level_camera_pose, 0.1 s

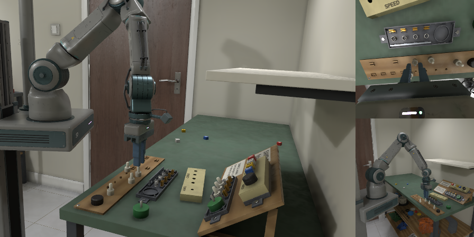R -101 307 812, 0 100 0, -31 0 -95, 18. Base. Camera 1164, 1 20 98, 100 -6 0
R475577453500600500469500405018 B500500500

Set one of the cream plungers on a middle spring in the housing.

R475580453500600500469500405018
